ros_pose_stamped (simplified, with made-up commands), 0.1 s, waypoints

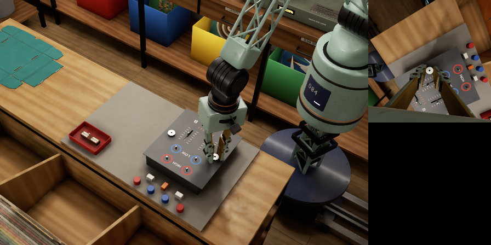R 736 137 100, 0 0 -100, 98 -18 0, 24. Base. Camera 1253 761 1154, -35 -56 -75, -87 49 4
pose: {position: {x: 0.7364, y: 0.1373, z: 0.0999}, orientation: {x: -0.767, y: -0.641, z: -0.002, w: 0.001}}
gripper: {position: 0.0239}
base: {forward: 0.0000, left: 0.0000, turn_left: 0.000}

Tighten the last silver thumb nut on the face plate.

pose: {position: {x: 0.7365, y: 0.1373, z: 0.1005}, orientation: {x: -0.934, y: -0.357, z: 0.001, w: -0.001}}
gripper: {position: 0.0002}
base: {forward: -0.0002, left: 0.0001, turn_left: 0.000}
